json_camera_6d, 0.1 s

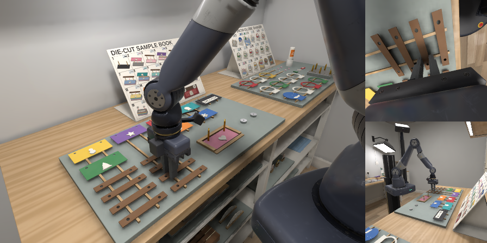R -34 131 565, 2 87 50, 68 35 -64, 17. Base. Camera 428, -2 -87 -50
{"arm": {"position": [-0.034, 0.131, 0.565], "rotation": [0.734, -0.352, 0.581, 0.679, 0.355, -0.643], "gripper": 0.017}, "base": [0.000, 0.000, 0.000]}

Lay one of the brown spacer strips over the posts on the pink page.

{"arm": {"position": [-0.032, 0.117, 0.560], "rotation": [0.734, -0.351, 0.582, 0.679, 0.355, -0.642], "gripper": 0.013}, "base": [0.000, 0.000, 0.000]}
